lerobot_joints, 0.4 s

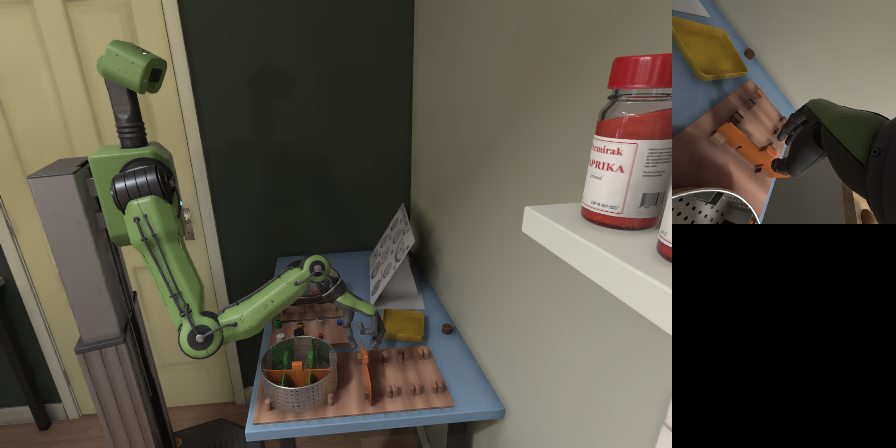R joints 8 26 107 -83 13, 502 -370 117, -8 -31 -95, 97 -26 1, 29, tips 15 25 125, 23 69 126, 6 69 125, -10 40 66. Torso joints 799. Base. Camera 202 -1084 720, 30 89 -35, 94 -34 -5
{"j1.pos": 8.1, "j2.pos": 26.4, "j3.pos": 107.3, "j4.pos": -83.2, "j5.pos": 12.8, "grip.pos": 30, "thumb_x.pos": 15.4, "thumb_y.pos": 24.7, "thumb_z.pos": 124.7, "index_x.pos": 23.2, "index_y.pos": 68.6, "index_z.pos": 125.5, "middle_x.pos": 6.3, "middle_y.pos": 69.3, "middle_z.pos": 125.2, "ring_x.pos": -10.2, "ring_y.pos": 40.3, "ring_z.pos": 65.6, "t1.pos": 798.9, "forward.pos": 0.0, "left.pos": 0.0, "turn_left.pos": 0.0}

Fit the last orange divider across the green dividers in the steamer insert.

{"j1.pos": 9.1, "j2.pos": 26.2, "j3.pos": 105.8, "j4.pos": -83.6, "j5.pos": 13.6, "grip.pos": 30, "thumb_x.pos": 15.5, "thumb_y.pos": 24.6, "thumb_z.pos": 124.7, "index_x.pos": 23.4, "index_y.pos": 68.8, "index_z.pos": 125.9, "middle_x.pos": 5.8, "middle_y.pos": 68.6, "middle_z.pos": 125.1, "ring_x.pos": -10.2, "ring_y.pos": 40.3, "ring_z.pos": 66.0, "t1.pos": 798.9, "forward.pos": -0.1, "left.pos": 0.0, "turn_left.pos": 0.0}
